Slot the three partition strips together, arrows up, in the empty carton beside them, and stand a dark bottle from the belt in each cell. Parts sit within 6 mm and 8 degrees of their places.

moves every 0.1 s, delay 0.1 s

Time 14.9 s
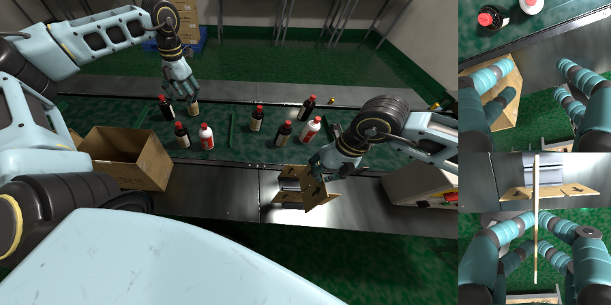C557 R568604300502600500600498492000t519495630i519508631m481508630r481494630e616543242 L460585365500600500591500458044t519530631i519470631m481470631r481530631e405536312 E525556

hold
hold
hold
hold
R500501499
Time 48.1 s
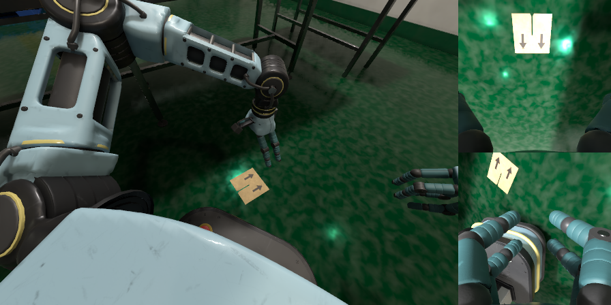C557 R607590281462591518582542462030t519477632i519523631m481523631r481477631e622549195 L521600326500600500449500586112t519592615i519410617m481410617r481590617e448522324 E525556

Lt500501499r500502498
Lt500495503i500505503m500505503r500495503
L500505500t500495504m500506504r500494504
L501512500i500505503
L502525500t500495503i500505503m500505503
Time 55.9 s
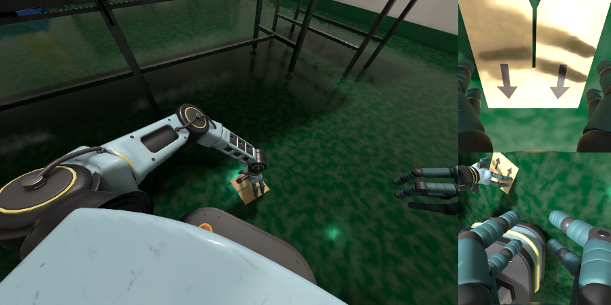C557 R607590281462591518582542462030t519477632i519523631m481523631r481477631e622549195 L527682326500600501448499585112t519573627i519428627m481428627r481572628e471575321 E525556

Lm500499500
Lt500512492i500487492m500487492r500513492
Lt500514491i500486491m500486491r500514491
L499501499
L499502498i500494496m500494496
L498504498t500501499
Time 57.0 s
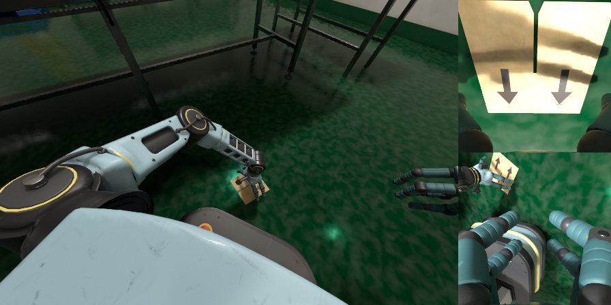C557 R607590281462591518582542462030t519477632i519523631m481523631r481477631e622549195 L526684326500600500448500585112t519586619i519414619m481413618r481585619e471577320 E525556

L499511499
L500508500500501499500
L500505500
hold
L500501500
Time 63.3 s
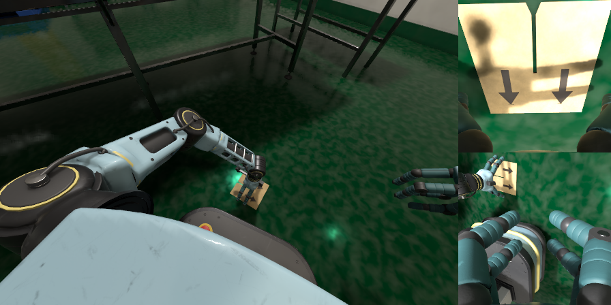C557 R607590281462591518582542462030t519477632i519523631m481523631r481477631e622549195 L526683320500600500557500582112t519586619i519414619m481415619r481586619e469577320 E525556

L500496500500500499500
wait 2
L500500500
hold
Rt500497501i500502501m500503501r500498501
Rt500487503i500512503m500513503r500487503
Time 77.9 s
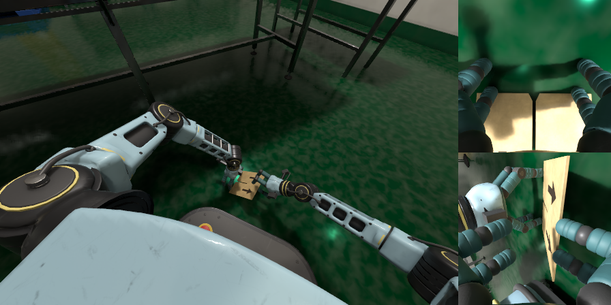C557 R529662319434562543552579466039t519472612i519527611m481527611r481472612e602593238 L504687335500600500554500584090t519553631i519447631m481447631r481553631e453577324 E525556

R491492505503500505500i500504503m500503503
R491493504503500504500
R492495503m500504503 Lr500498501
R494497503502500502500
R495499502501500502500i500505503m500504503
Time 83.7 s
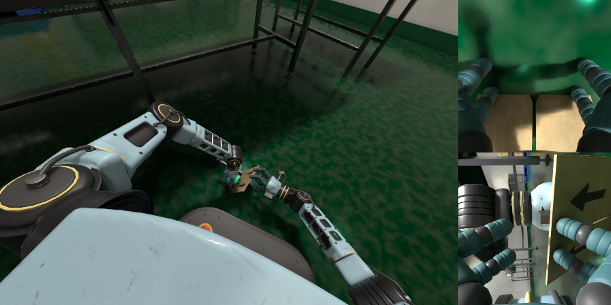C557 R522654323417510555508600494040t519472612i519528613m481528612r481472612e581612227 L505687334500600500554500584090t519553631i519447631m481447631r481553631e453577324 E525556

R499505501494500490500
R499506501493500490500
R499506500493500489500
R500506500492500487500
R500506500491500486500 Lm500502501
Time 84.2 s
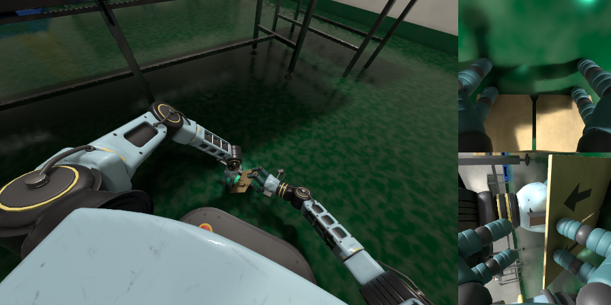C557 R522657323420529552524596484040t519472612i519528613m481528612r481472612e588608229 L505687334500600500554500584090t519553631i519447631m481447631r481553631e453577324 E525556

R501506500490500485500
R501506499489500484500e526468531
R502506499489500484500e523463536 Lr500496501
R503507499490500484500e517460539
R503507499490500485500
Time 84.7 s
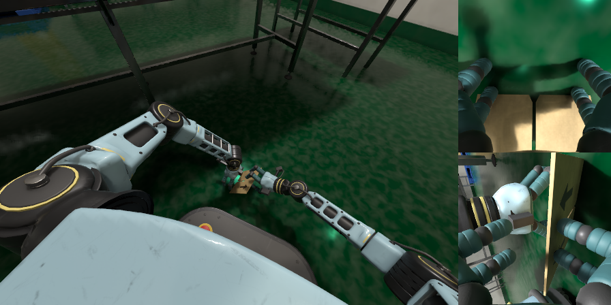C557 R522660323428551547543586472040t519472612i519528613m481528612r481472612e597598238 L505687334500600500554500584090t519553631i519447631m481447631r481553631e453576324 E525556

R502506499490500486500 Lr500496500
R503506499490500486500
R502505499491500487500 Lr500497500
R502505500492500488500
R501505500493500489500
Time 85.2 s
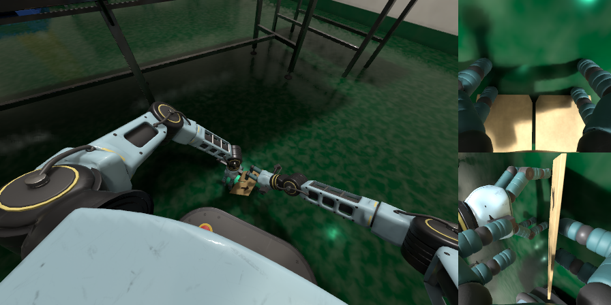C557 R523663322441571539559570461040t519472612i519528613m481528612r481472612e599584252 L505687334500600500554500584090t519553631i519447631m481447631r481553631e453577324 E525556

R501504500494500490500 Lr500497501
R500503500495500492500
R500502500496500495500
hold
hold
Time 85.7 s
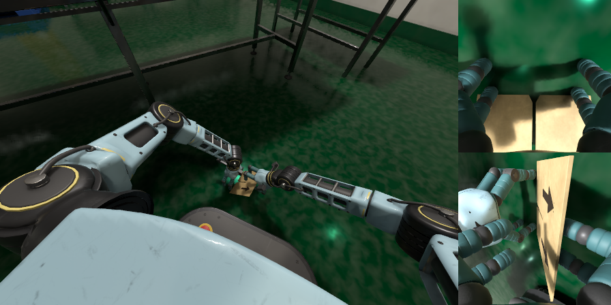C557 R524666322452582532568558455040t519472612i519528613m481528612r481472612e596581258 L505687334500600500554500584090t519553631i519447631m481447631r481553631e453577324 E525556

hold
Rt500503497i500498497m500497497r500503497
hold
hold
Rt500504499i500497498m500496498r500504498
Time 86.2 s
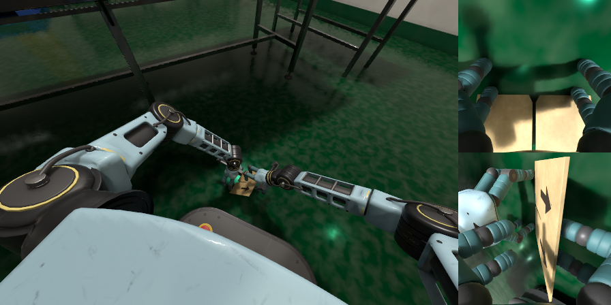C557 R524666322452582531568557455035t519475609i519526610m481526610r481474610e596581258 L505687334500600500554500584090t519553631i519447631m481447631r481553631e453577324 E525556

Rt500505500i500496499m500496499r500504499
Rt500505500i500496499m500495500r500505500
Rt500505500i500495500m500495500r500505500
Rt500505500i500495500m500495500r500505500
Rt500505500i500495500m500495500r500505500 Lr500498501
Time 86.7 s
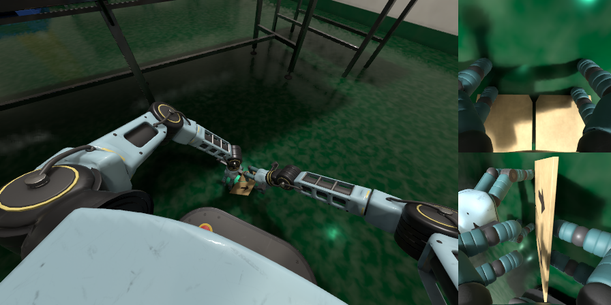C557 R524666322452582531568557455022t519482609i519520609m481519609r481481609e596581258 L505687334500600500554500584090t519553631i519447631m481447631r481553631e453577324 E525556

Rt500505500i500495500m500495500r500505500
Rt500505500i500495500m500495500r500505500
Rt500505500i500495500m500495500r500505500
Rt500505500i500495500m500495500r500505500
Rt500505500i500495500m500495500r500505500
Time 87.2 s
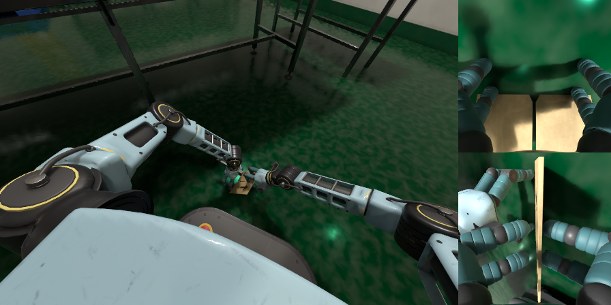C557 R524666322452582531568557455008t519490609i519513609m481513609r481488609e596581258 L505687334500600500554500584090t519553631i519447631m481447631r481553631e453577324 E525556

Rt500505500i500495500m500495500r500505500
Rt500505500i500495500m500495500r500505500
Rt500501500i500495500m500499500r500505500
Rt500501498i500498498m500498498r500501499
Rt500504496i500495495m500494495r500504496
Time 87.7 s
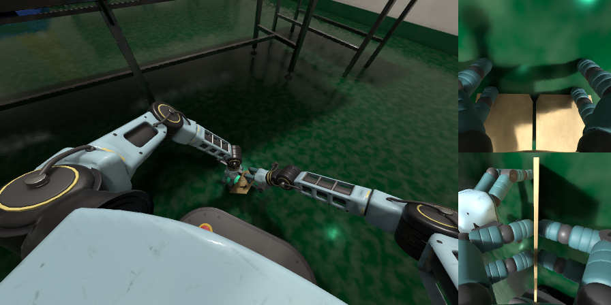C557 R524666322452582531568557455000t519493610i519509610m481509610r481493609e596581258 L505687334500600500554500584090t519553631i519447631m481447631r481553631e453577324 E525556

Rt500507494i500491492m500490492r500507493
Rm500490492r500508493
Rm500491494
Rm500492494
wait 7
Lr500498500
hold
hold
hold
hold
hold
R501498499 Lt500487500i500513500m500512500r500487500
R502496498
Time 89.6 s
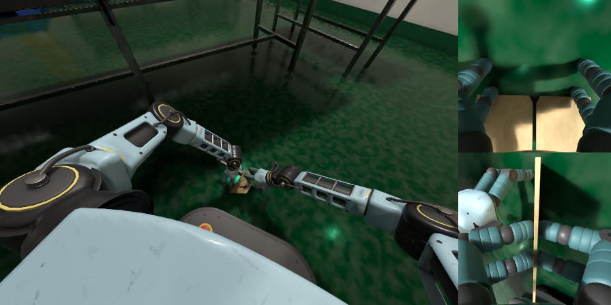C557 R524666322452582531568557455000t519495608i519508608m481507608r481493608e596581258 L505687334500600500554500584090t519553631i519447631m481447631r481553631e453577324 E525556

R504493497 Lt500487500i500513500
R505490496 Lt500487500i500513500m500513500r500487500
R508484494499500499500 L498500500t500487500i500513500m500513500r500487500
R509478493498500497500 L497498501t500494500i500513500m500513500r500487500
R510470493497500495500e513477501 L494492504t500495500i500505500m500512500r500495500
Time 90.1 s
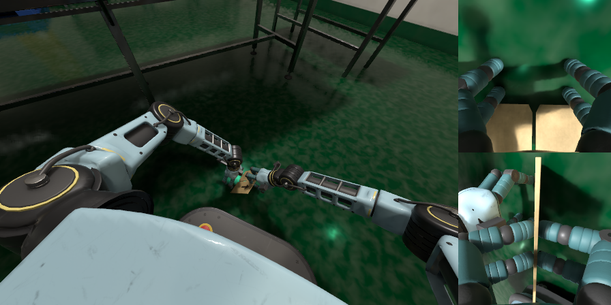C557 R526662321452582531568557455000t519495608i519508608m481507608r481494608e598579256 L505687334500600500554500584059t519536631i519461631m481458631r481540631e453576324 E525556

R510464493495499492500 L491484506t500497500i500504500m500505500r500495500
R511456493492499488500 L487473508t500500501i500500501m500501500r500500501
R513450492490498486500 L484465509t500492499i500514498m500512498r500486498
R517447490490495485500 L481457509t500499500i500502500m500502500r500497500
R521447488491492486500 L478451508t500492499i500511498m500512498r500488498
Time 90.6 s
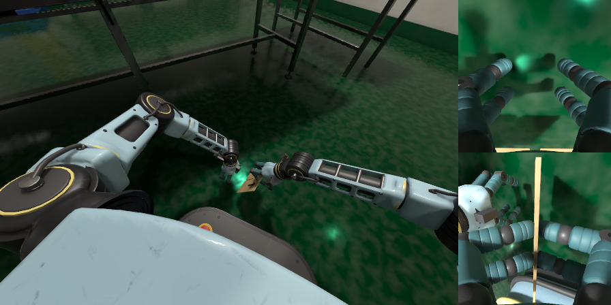C557 R531646318463590524575544451000t519495608i519508608m481507608r481494608e603566257 L500679337500600501554500584045t519531631i519470631m481469631r481531631e446570327 E525556

R526448486492489487500 L476443508t500502501i500496501m500497501r500504501
R530449485493487489500 L474438507i500496501r500504501
R533450484494485490500 L473434507
R535451483495484490500 L473432507t500502500
R535451482496484490500e512469482 L473432506e458469484
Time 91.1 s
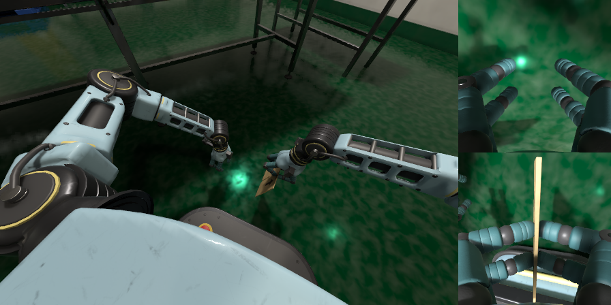C557 R544622311480597509590523462000t519495608i519508608m481507608r481494607e610549253 L489651340501600501554499584042t519529631i519471631m481471631r481529631e424552325 E525556

R536451482496484490500 L473432506e460472481
R535451482496484490500 L473432506
R534452482496484490500 L472431507
R531457484497486491500 L472431507
R527463486498488492500 L472431506
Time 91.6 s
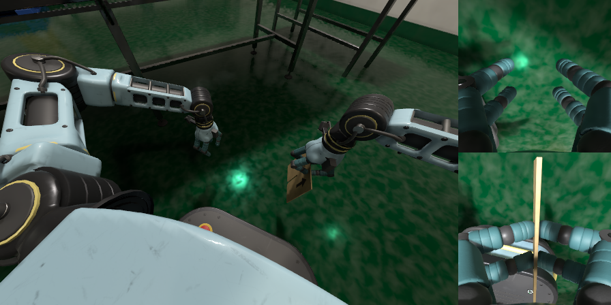C557 R560601303493600502598508484000t519495608i519508608m481507608r481494607e615538244 L477622344501600501554499584044t519530631i519470631m481470631r481530631e407543315 E525556

R520473490498491494500 L473432506
R513481493499493495500 L474434506
R507490496 L476441506
R503495498 L480450505e491493490
L485463503e496492494
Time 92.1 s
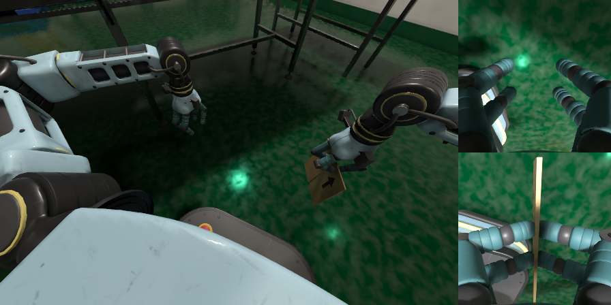C557 R567591300500600501600500495000t519495608i519508608m481507608r481494607e616535240 L466594346501600501554499584044t519530631i519470631m481470631r481530631e398541307 E525556

L490475502
L495487501
Rt500505497i500491493r500507495 L498494500
hold
hold
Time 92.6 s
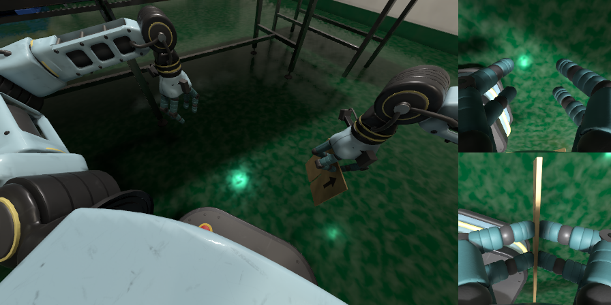C557 R567591300500600500600500495000t519495608i519508608m481507608r481494607e616535240 L462586347500600500554500584044t519530631i519470631m481470631r481530631e398539306 E525556

hold
L500498500
R500497499e500495500 L500496500e500497501
R500492499e500491500 L500492500e500493500
R500488500e500487500 L500488499e500488500
R500484500e500484500 L500484499e500484500
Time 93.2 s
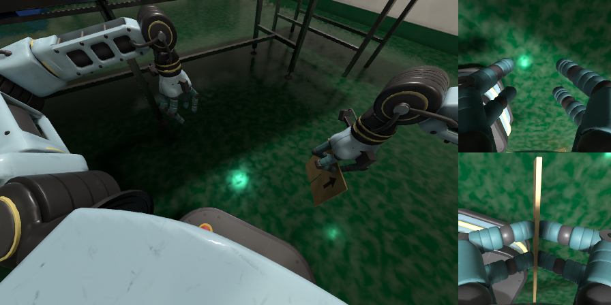C557 R567591300500600500600500495000t519495608i519508608m481507608r481494608e616534240 L462586347500600500554500584044t519530631i519470631m481470631r481530631e398540307 E525556

R500480500e500480501 L500480499e500480500
R500475499e500476500 L500476499e500475501
R500472499e500473500 L500472499e501472501
R500468499e500471500 L500468499e501471501
R500467500e499470500 L500466500e501471501
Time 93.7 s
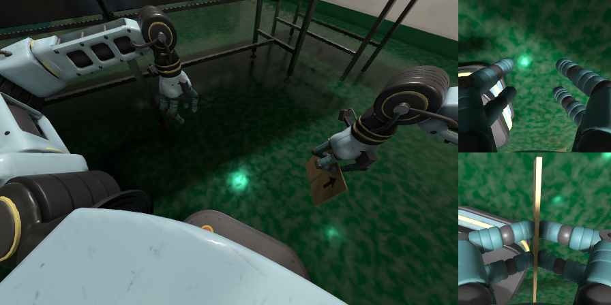C557 R567591300500600500600500495000t519495608i519508608m481507608r481494608e616533240 L462586347500600500554500584044t519530631i519470631m481470631r481530631e398538306 E525556

R500469500e499472500 L500469500e501472501
R501472500e500475500 L500472500e501474501
R501474499e500475500 L500474499e501474501
R500474499e500475500 L500474499e501474501
R500475499e500475501 L500475499e500475500
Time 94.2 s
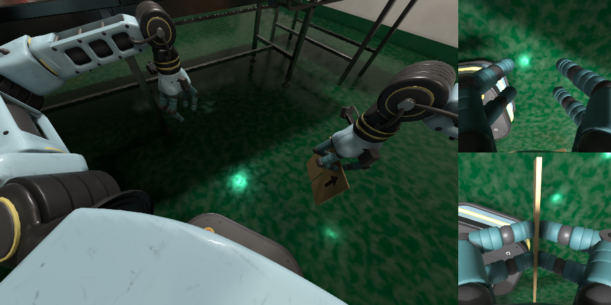C557 R567590300500600500600500495000t519495608i519508608m481507608r481494608e615533240 L462584347500600500554500584044t519530631i519470631m481470631r481530631e398538306 E525556

R500473499e500474501 L500472499e501473501
R500472500e500473501 L500471500e501472501
R500471500e500472500 L500470500e501471501
R500472499e500473500 L500473499e501472501
R500472499e500473500 L500472499e501473500
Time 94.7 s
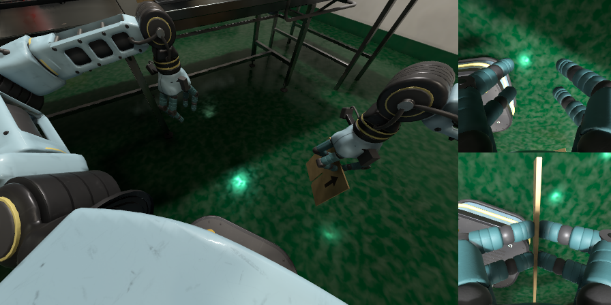C557 R567590300500600500600500495000t519495608i519508608m481507608r481494608e615533240 L462584347500600500554500584044t519530631i519470631m481470631r481530631e398538306 E525556

R500475499e500475500 L500475499e500475500
R500476499e500476501 L500475499e501475501
R500475499e500474501 L501474499e501474501
R500472499e500472500 L501472499e501472501
R500472500e500473500 L500472499e501472501
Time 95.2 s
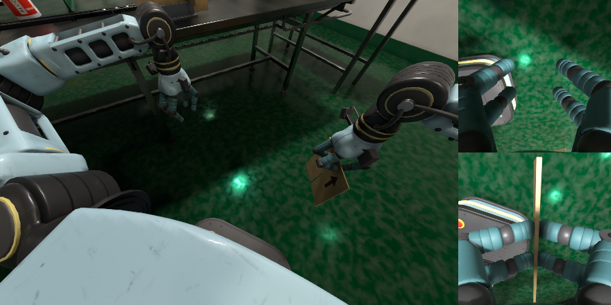C557 R567590299500600500600500495000t519495608i519508608m481507608r481494608e615534240 L462584347500600500554500584044t519530631i519470631m481470631r481530631e398539306 E525556

R500472500e500474501 L500472499e501473500
R500474500e500475501 L500473500e500474500
R500473499e500474500 L500473500e501474501
R500475499e500474500 L500474499e501474501
R501474499e500474500 L500474499e500474500
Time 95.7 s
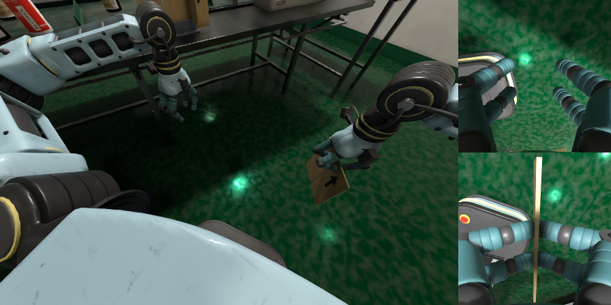C557 R567590300500600500600500495000t519495608i519508608m481507608r481494608e615533240 L462584347500600500554500584044t519530631i519470631m481470631r481530631e398538306 E525556

R501474499e500474500 L500474499e500474500
R500473499e500474500 L500474499e501474500
R500475499e500476501 L500475499e501475501
R500475499e500475501 L500474499e501474501
R500473499e500474501 L500473499e501473501
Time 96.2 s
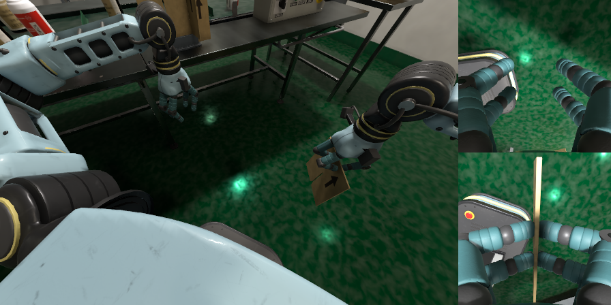C557 R567590300500600500600500495000t519495608i519508608m481507608r481494608e615533240 L462584347500600500554500584044t519530631i519470631m481470631r481530631e398538306 E525556

R500472499e500473501 L500471499e501472501
R500471499e500472501 L500471499e501472501
R500472499e500472501 L500472499e501471501
R500473499e500472501 L500473499e501471500
R500476499e500473501 L500475499e500472500
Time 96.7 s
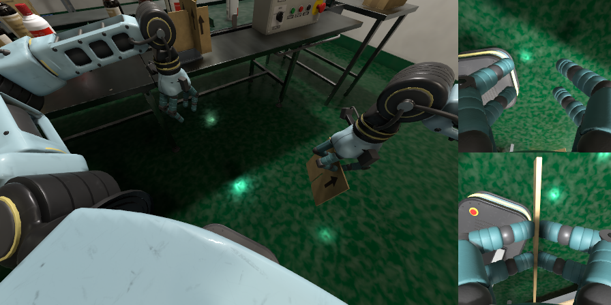C557 R567590300500600500600500495000t519495608i519508608m481507608r481494608e615533240 L462584347500600500554500584044t519530631i519470631m481470631r481530631e398538306 E525556

R500479499e500476501 L500478499e500475500
R500483499e500481501 L500483499e500480501
R500487499e500487501 L500487499e502486501
R500491499e500492500 Le501491501
L501495499
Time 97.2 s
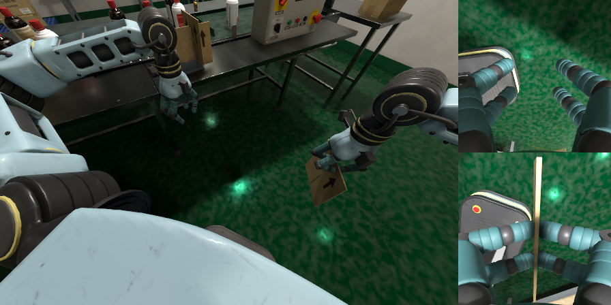C557 R567592299500600500600500495000t519495608i519508608m481507608r481494608e616534240 L462586347500600500554500584044t519530631i519470631m481470631r481530631e398540306 E525556

hold
Ri500491492m500492495 L500498499
hold
hold
hold
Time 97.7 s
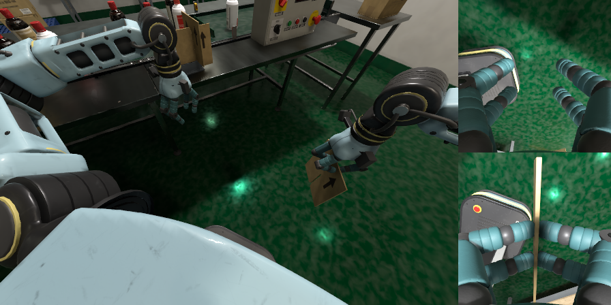C557 R567592299500600500600500495000t519495608i519508608m481507608r481493608e616534240 L462586347500600500554500584044t519530631i519470631m481470631r481530631e398540306 E525556

R500497499 L500496499
R500493499e500494501 L500493499e501494501
R500488499e500489501 L500488499e501489501
R501484499e500484501 L500484499e501483501
R501481499e500481500 L501480499e501480500
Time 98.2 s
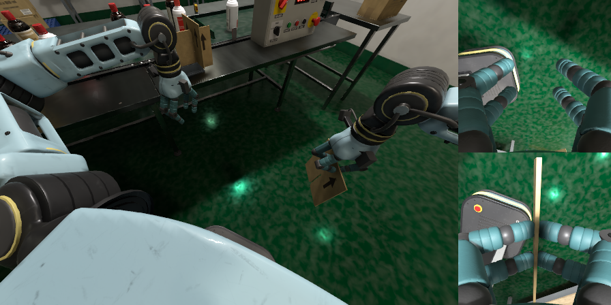C557 R567592299500600500600500495000t519495608i519508608m481507608r481493608e616535240 L462586347500600500554500584044t519530631i519470631m481470631r481530631e398540306 E525556

R500477499e499478500 L501476499e501477501
R500473499e499476501 L500472499e501476501
R500468499e499473501 L500469499e501473501
R500469499e499472501 L500469499e501472501
R500471499e499473501 L500471499e501472501
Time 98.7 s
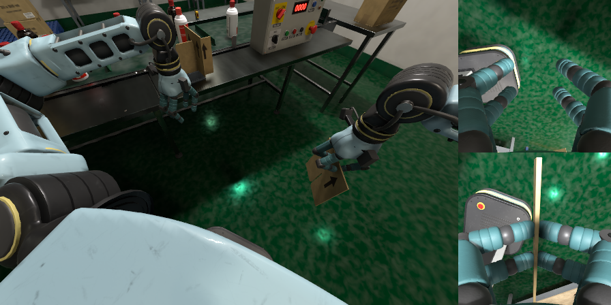C557 R567590299500600500600500495000t519495608i519508608m481507608r481493608e615534240 L462584347500600500554500584044t519530631i519470631m481470631r481530631e398539306 E525556

R500474499e500474501 L500473499e501473501
R501472499e500473501 L500472499e501473501
R501472499e500472501 L500472499e501472501
R500471499e500472501 L500470499e501471501
R500471499e499472501 L500471499e501471501
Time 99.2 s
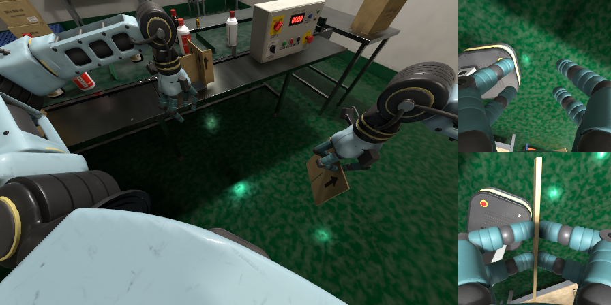C557 R567590299500600500600500495000t519495608i519508608m481507608r481493608e615535240 L462584347500600500554500584044t519530631i519470631m481470631r481530631e398541306 E525556

R500473499e499473501 L500472499e501472501
R500474499e500474501 L500475499e501474501
R500474499e500474501 L500474499e501473501
R500472499e500473501 L500472499e501472501
R500471499e500472500 L500470498e501471501
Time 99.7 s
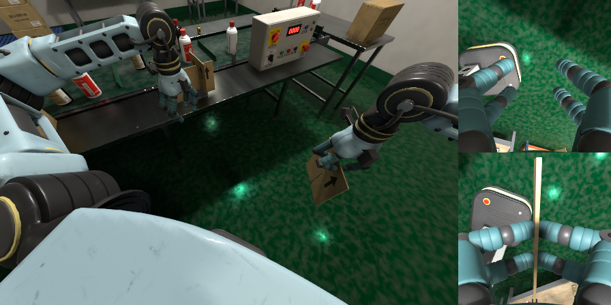C557 R567590300500600500600500495000t519495608i519508608m481507608r481493608e615535240 L462585347500600500554500584044t519530631i519470631m481470631r481530631e398541306 E525556

R500470499e500472500 L500470498e501471501
R500472499e500472500 L500472498e501472501
R500472499e500472500 L500472499e501472501
R501472499e500473500 L500471499e501472501
R501473499e500473500 L501472499e501472501
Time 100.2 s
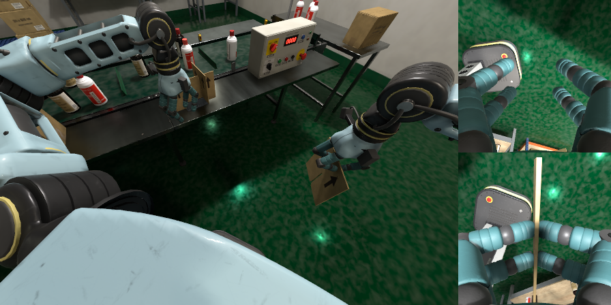C557 R567590300500600500600500495000t519495608i519508608m481507608r481493608e615534240 L462584347500600500554500584044t519530631i519470631m481470631r481530631e398539306 E525556

R500472498e500474500 L501472499e501472501
R500474498e500474501 L500474499e501473501
R500473499e500474501 L500473499e501473501
R500473499e500473501 L500473499e501473501
R500472499e499472501 L500471498e501472501
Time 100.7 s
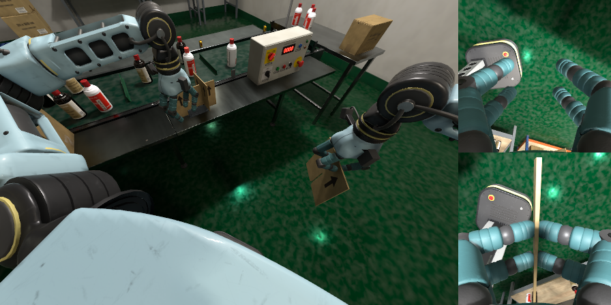C557 R567590300500600500600500495000t519495608i519508608m481507608r481493608e615534240 L462584347500600500554500584044t519530631i519470631m481470631r481530631e398540306 E525556

R500472499e500473501 L500472498e501473501
R500472499e500473501 L500472498e501472501
R500472498e500473501 L500472499e501472501
R500472498e500472500 L500472499e501471501
R500472498e500472500 L500472499e501471501
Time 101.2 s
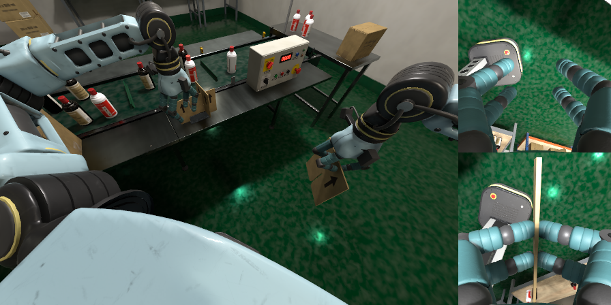C557 R567590299500600500600500495000t519495608i519508608m481507608r481493608e615534240 L462584347500600500554500584044t519530631i519470631m481470631r481530631e398540306 E525556

R501472499e500472501 L500472499e501471501
R501472499e500473501 L500472499e501471501
R500474499e500473501 L500473498e501472501
R500477499e500474501 L501476498e501473501
R500481499e500478501 L501480498e501477501
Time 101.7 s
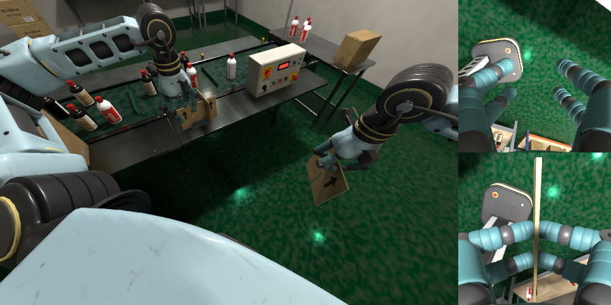C557 R567591299500600500600500495000t519495608i519508608m481507608r481493608e615534240 L462585347500600500554500584044t519530631i519470631m481470631r481530631e398540306 E525556

R500485499e500484501 L500485499e501482501
R500489498i500491493m500492493e500490501 L500489499e502489501
Re500494500 Le501494501
hold
hold
